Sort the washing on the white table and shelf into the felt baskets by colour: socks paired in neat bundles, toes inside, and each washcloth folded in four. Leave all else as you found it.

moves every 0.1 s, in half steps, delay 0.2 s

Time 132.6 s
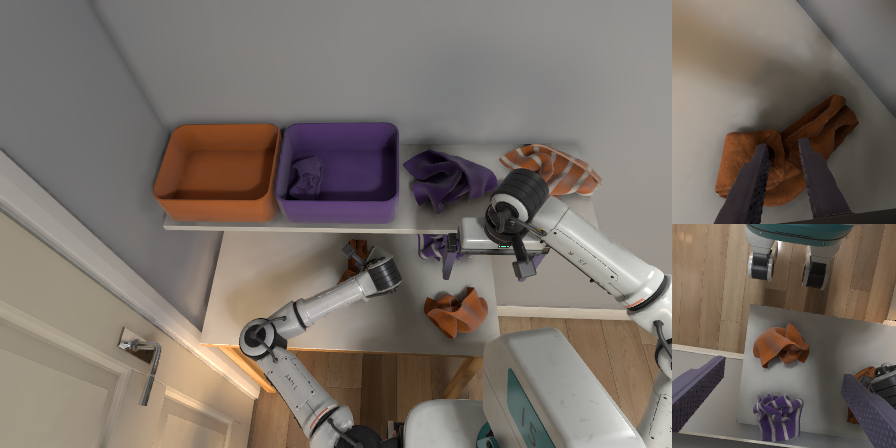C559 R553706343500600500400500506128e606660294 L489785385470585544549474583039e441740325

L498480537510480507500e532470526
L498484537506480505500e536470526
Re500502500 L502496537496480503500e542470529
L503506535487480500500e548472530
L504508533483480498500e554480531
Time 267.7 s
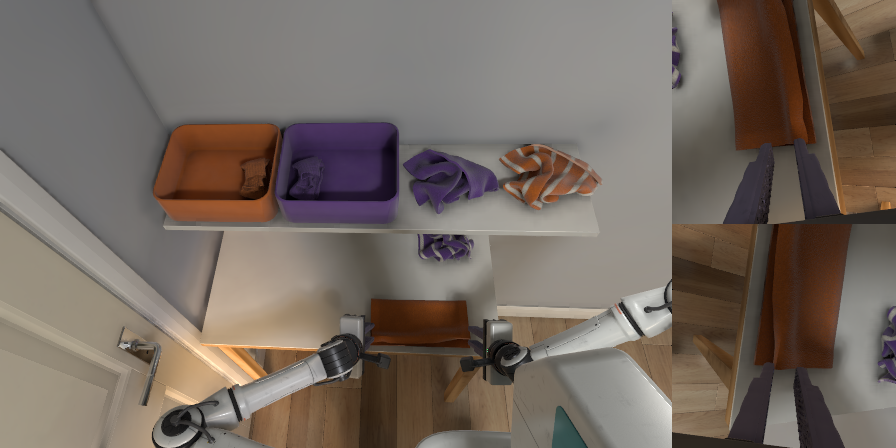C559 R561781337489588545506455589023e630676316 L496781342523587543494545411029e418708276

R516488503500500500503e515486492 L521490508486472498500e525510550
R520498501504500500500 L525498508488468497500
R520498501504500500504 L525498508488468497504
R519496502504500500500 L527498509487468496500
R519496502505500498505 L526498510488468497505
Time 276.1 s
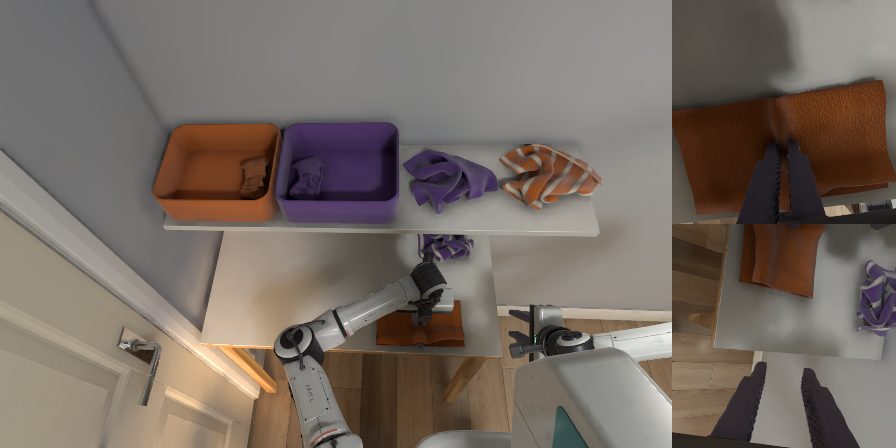C559 R583772341489586550506450587039e656678304 L529790349500600500600500495009e462727315

hold
hold
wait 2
L497494496
L497480496
L497466496
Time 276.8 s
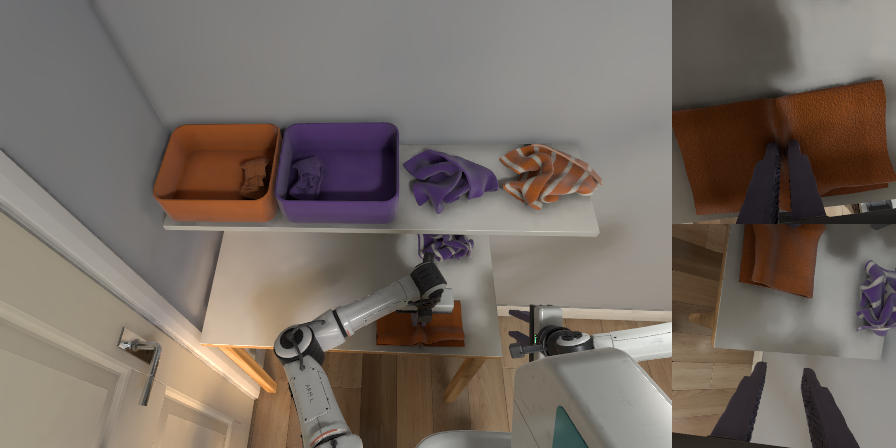C559 R583772341489586550506450587039e656678304 L529790349500600501600500495010e462727315

L500454496
L500450491500508500500
L500450487503514499500
L499452484504516500500
L498454486506518501500e487464509
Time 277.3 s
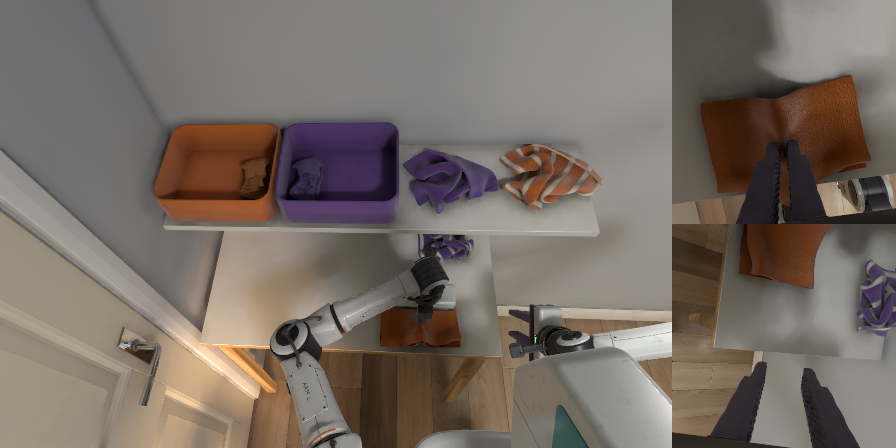C559 R583772341489586550506450587039e656678304 L529778347500600502600500490010e460723316

L499460488506522501500e484454510
L498466490504526502500e490468506
L495474491504528502500e490478502
L495480493505530503500e489486499
L495482496505532503500
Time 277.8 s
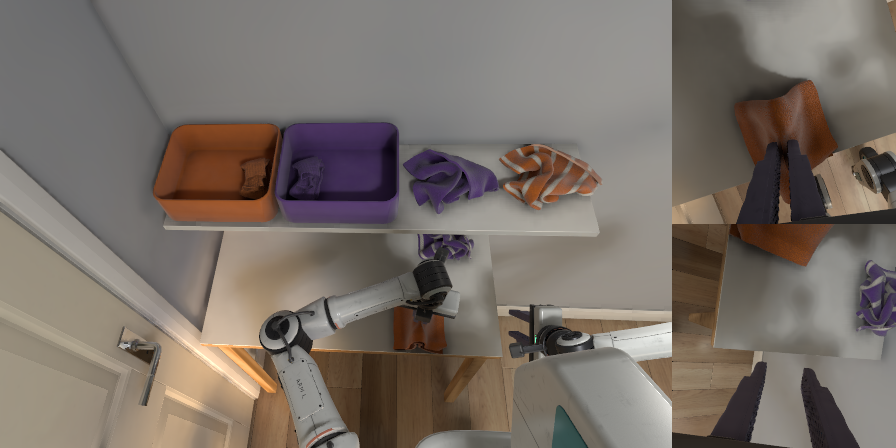C559 R583772341489586550506450587039e656678304 L528767343500600507595502469010e457714318

L495484496505532503500
L495484496505532503500
L495482496505532504500
L495482496505530504500
L494484495505530503500
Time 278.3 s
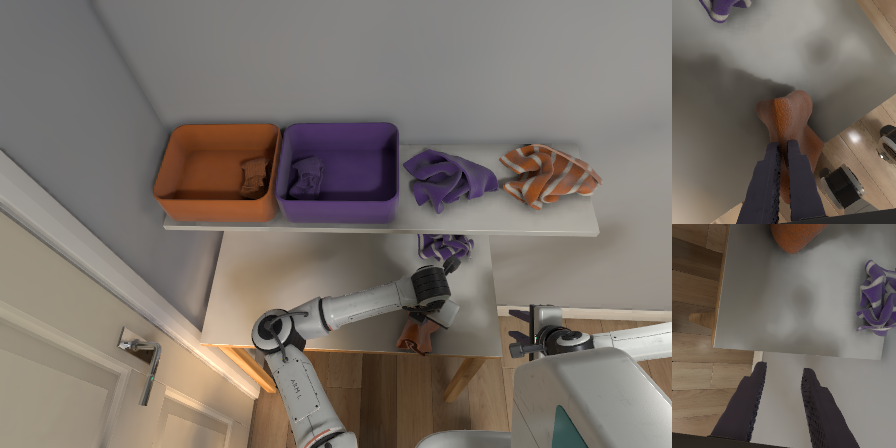C559 R583772341489586550506450587039e656678304 L527763342500599513581507442010e454711317

L494482495505532503500
L495482497505532503500
L489480499505532504500
L479478501504530506500
L474476503504530506500
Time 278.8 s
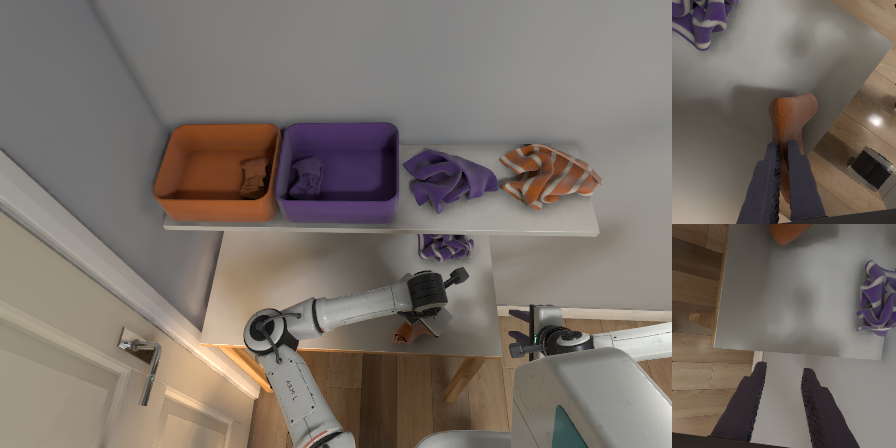C559 R583772341489586550506450587039e656678304 L524758341502598518560513421009e451708316

L472476502504530506500
L472476502503530508500
L471476504503532508500
L471476504504532506500
L471476504505530507500
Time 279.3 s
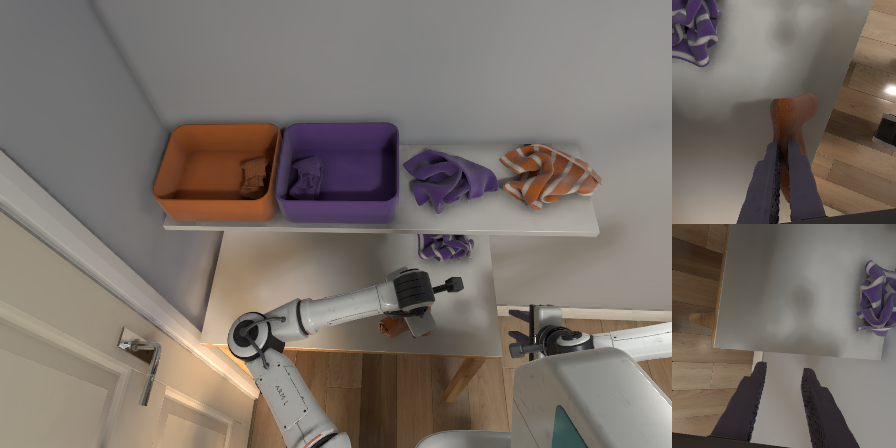C559 R583772341489586550506450587039e656678304 L517751342501598521533519408009e445703313

L473476505505530507500
L473476505503530508500
L476478504503528508500
L479480503504524506500
L483486503503518504500
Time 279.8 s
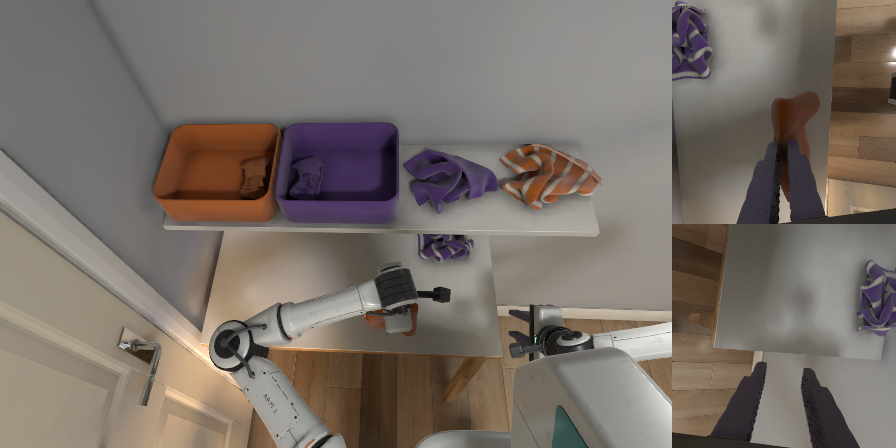C559 R583772341489586550506450587039e656678304 L509744343501597524504524403009e439699309

L488490501501514503500
hold
L498498499
hold
hold
